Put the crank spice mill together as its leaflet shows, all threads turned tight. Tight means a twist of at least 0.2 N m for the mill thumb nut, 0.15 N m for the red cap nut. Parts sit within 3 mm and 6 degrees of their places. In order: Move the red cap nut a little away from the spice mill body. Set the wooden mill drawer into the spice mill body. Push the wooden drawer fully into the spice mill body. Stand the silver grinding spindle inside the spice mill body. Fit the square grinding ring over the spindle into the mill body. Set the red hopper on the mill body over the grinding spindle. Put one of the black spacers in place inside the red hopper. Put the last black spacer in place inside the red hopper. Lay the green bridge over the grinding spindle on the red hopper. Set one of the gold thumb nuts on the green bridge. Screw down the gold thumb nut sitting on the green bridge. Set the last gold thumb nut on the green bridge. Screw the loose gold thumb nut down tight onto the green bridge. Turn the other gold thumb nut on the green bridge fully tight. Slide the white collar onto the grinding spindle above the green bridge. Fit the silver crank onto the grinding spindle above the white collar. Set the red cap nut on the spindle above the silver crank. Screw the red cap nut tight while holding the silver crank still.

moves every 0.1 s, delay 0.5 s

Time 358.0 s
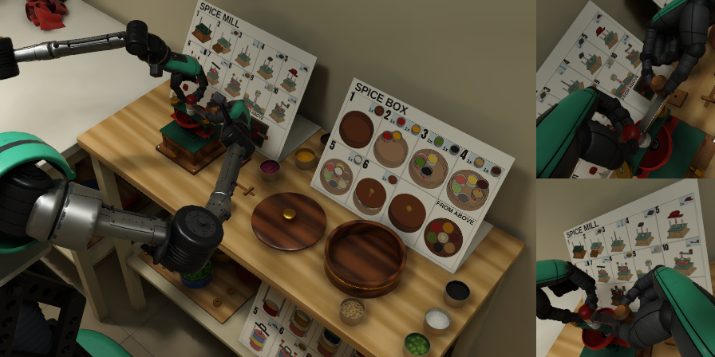C546 R471761555434547558566500575010t516529624i515564625m507545563r490543556l478542551e469726427 L454762569500600501406500466016t516468624i522436625m506439624r490457556l478458551e347722555

L501499498500510499500
L501499498500507499500
hold
hold
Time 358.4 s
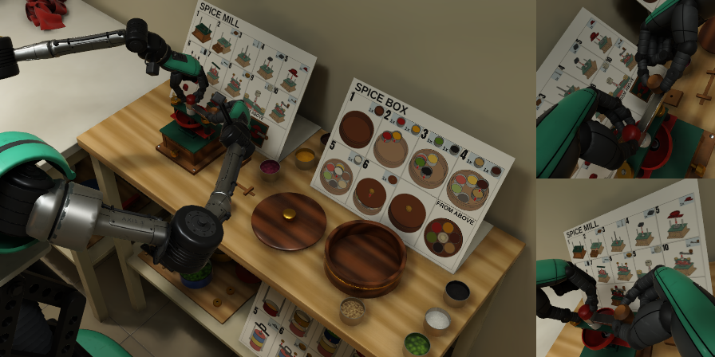C546 R471761555434547558566500575010t516529624i515564625m507545563r490543556l478542551e469726427 L454762570500600501403500475015t515468624i524437625m506439624r490457556l478458551e347721555

L501499497500504501500
L501499497500507501500
L501499497500509500500
L501499497499509500500
